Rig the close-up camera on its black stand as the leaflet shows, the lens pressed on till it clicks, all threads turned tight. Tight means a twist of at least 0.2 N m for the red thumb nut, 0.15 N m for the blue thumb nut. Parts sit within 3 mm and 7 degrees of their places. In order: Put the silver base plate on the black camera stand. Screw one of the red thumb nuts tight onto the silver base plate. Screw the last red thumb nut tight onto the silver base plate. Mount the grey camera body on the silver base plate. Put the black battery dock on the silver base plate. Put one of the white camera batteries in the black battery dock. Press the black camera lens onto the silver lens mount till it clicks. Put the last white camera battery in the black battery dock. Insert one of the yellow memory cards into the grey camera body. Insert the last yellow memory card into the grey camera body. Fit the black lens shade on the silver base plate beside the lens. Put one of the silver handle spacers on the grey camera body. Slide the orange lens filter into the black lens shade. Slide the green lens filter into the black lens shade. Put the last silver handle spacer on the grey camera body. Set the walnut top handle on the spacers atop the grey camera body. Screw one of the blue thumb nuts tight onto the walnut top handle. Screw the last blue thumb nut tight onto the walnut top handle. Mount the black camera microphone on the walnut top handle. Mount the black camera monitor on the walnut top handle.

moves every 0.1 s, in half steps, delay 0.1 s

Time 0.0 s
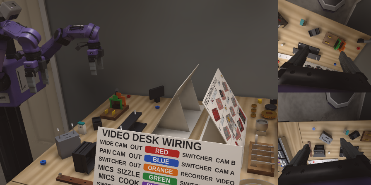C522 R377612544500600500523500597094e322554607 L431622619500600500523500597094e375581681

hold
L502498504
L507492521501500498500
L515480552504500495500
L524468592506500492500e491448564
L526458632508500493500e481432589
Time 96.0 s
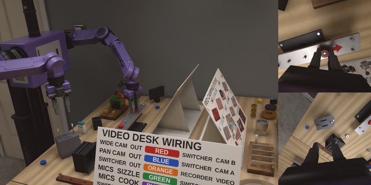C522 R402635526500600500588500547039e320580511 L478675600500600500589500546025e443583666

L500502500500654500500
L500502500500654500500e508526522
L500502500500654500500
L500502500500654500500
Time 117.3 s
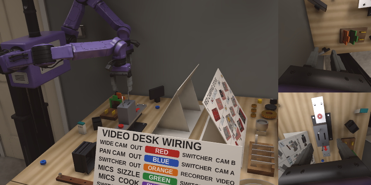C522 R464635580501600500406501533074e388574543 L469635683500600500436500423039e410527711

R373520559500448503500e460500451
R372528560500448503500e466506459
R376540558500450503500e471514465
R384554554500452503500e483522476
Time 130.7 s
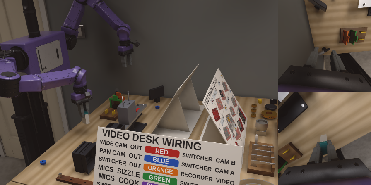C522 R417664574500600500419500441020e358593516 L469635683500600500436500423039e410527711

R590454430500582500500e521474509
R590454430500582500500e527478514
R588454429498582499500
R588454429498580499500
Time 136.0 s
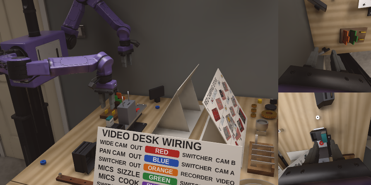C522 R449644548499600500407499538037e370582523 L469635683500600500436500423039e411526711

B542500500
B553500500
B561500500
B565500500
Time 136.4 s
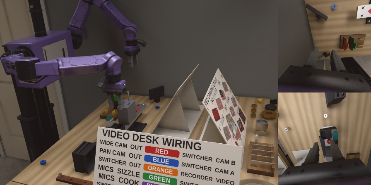C522 R466644541499600500407499538037e389582515 L485635676500600500436500423039e430526703

B565500500
B560500500
B552500500
B541500500
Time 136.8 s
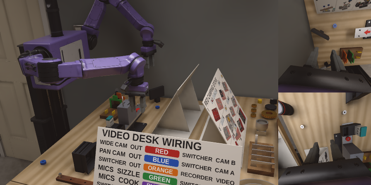C522 R489644531499600501407499538037e412582505 L509635666500600500436500423039e453526693

B527500500
B512500500
hold
hold
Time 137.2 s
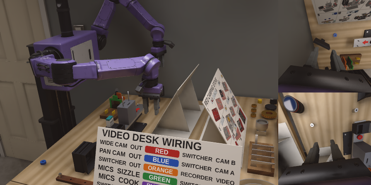C522 R499645527498600501407498538037e418582503 L518635662500600500436500423039e459526690

hold
hold
hold
hold
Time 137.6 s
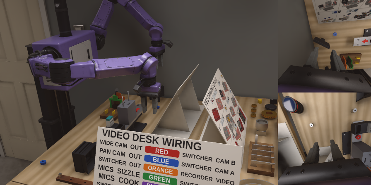C522 R497644528499600500407499538037e418582503 L517635662500600500436500423039e459526691

hold
hold
R500480497497510500540
R501468493495524504540
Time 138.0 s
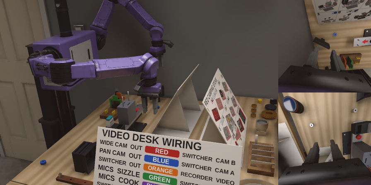C522 R497644528499600500407499538037e418582503 L517635662500600500436500423039e459526691

R499472484489550507540
R496492479485572509511e518476516
R494510475485588513500
R494518475485594516500
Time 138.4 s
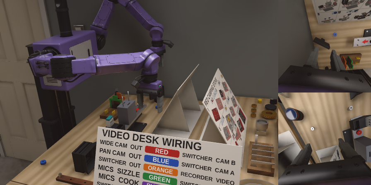C522 R497640526496600496418498558084e419578504 L517635662500600500436500423039e459526691

R494522475485596519500
R493522477487596520500e535492533
R494520478490596523500e535504533
R492520481494596524500
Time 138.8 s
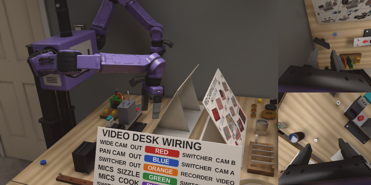C522 R496644521481598495467499594084e426575510 L517635662500600500436500423039e459526691

R494520482499598524500
R495520484500598523500
R497520485504596521500
R498520486507596521500e517534511
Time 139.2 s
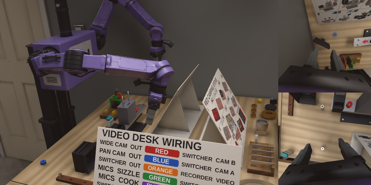C522 R495647518468594509523499597084e431578515 L517635662500600500436500423039e459526691

R500520487511596521500e509540505
R501518486514596518500e501540496 Le500500500
R503518487518596516500e489530484
R505520486517596514500e477524472
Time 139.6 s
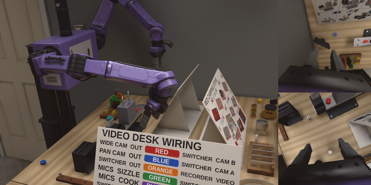C522 R495651516469589533571499570084e432584515 L517635662500600500436500423039e459526690

R508518486520598510500e465516457
R511518486521598509500e451510449
R511518483524598506500e435504440
R513518480524596501500e422498437
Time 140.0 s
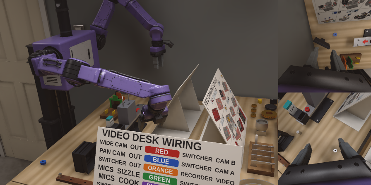C522 R496654514488582555598500521084e425586508 L517635662500600500436500423039e459526691

R514518478522596497500e412496434
R516516477522596494500
R517516475522596492500
R516516472520598488500
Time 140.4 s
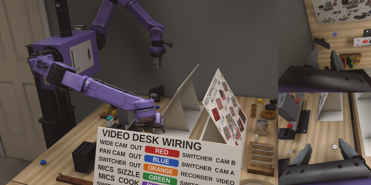C522 R499657510523574563594500466084e410585498 L517635662500600500436500423039e459526691

R517516468519598485500
R514518465516598482500
R514516463513596480500
R511516463510596477500
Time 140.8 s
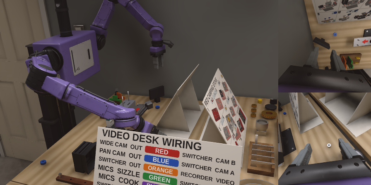C522 R502660505560565547561501421084e395585492 L517635662500600500436500423039e459526691

R511514460507596478500
R506516459504598475500
R503516457501598476500e482538496
R499518456497598475500e509538502
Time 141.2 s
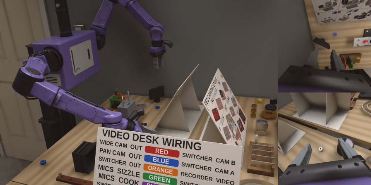C522 R504663498584554509510500400084e387589490 L517635662500600500436500423039e459526691

R497516455494598475500e539532508
R496522459490594477500e571536517
R495542468491578483500
R496562479491558488500
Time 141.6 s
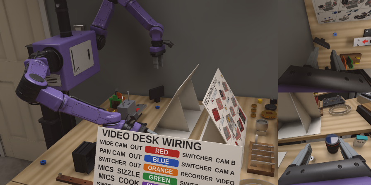C522 R503666491583544466462500408084e392593491 L517635662500600500436500423039e459526691

R500568487493534492500
R503560492
R505538496
hold
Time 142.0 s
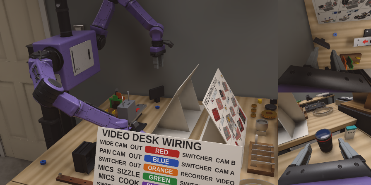C522 R503677487573538443439500421084e404601496 L517635662500600500436500423039e459526691

hold
hold
hold
R515506491
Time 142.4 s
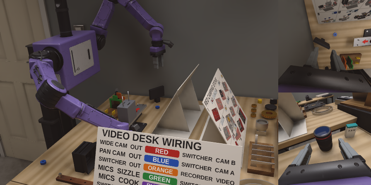C522 R503679487573537443439500421084e405601496 L517635662500600500436500423039e459526691

R529512479
R545520469
R551524464
R551524464
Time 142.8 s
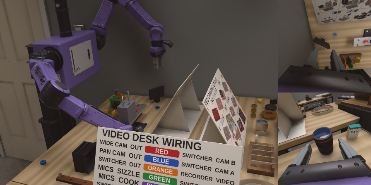C522 R509681483573537443439500421084e409604499 L517635662500600500436500423039e459526691

R543522468502500501500
R532516475
R522512482
R513506490
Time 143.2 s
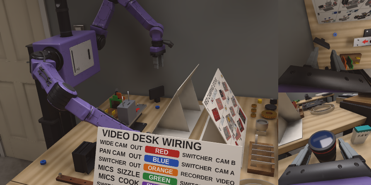C522 R515685478573538443439500421084e414607502 L517635662500600500436500423039e459526691

hold
hold
hold
R498500499500500500460
R498500499500500500460
